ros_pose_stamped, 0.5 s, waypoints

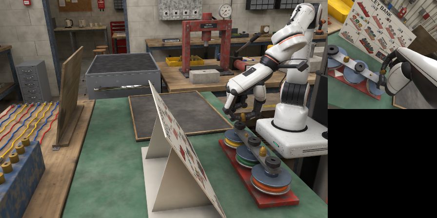R 488 348 134, 0 -1 -100, 100 -4 0, 2, tips 25 50 153, 29 83 156, 9 64 89, -15 61 79, -31 59 72. Base. Camera 854 1090 501, -12 -92 -37, -99 14 -3
pose: {position: {x: 0.4883, y: 0.3478, z: 0.1339}, orientation: {x: 0.722, y: 0.692, z: -0.003, w: 0.004}}
gripper: {position: 0.0024}
thumb: {thumb_x: 0.0246, thumb_y: 0.0497, thumb_z: 0.1534}
index: {index_x: 0.0288, index_y: 0.0832, index_z: 0.1557}
middle: {middle_x: 0.0092, middle_y: 0.0636, middle_z: 0.0889}
ring: {ring_x: -0.0146, ring_y: 0.0612, ring_z: 0.0795}
little: {little_x: -0.0312, little_y: 0.0592, little_z: 0.0723}
base: {forward: 0.0000, left: 0.0000, turn_left: 0.000}

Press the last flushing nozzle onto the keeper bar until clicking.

pose: {position: {x: 0.4815, y: 0.3742, z: 0.1157}, orientation: {x: 0.719, y: 0.695, z: -0.003, w: 0.002}}
gripper: {position: 0.0006}
thumb: {thumb_x: 0.0267, thumb_y: 0.0665, thumb_z: 0.1457}
index: {index_x: 0.0295, index_y: 0.0664, index_z: 0.1456}
middle: {middle_x: 0.0092, middle_y: 0.0636, middle_z: 0.0888}
ring: {ring_x: -0.0150, ring_y: 0.0617, ring_z: 0.0791}
little: {little_x: -0.0301, little_y: 0.0587, little_z: 0.0728}
base: {forward: 0.0001, left: 0.0002, turn_left: 0.000}
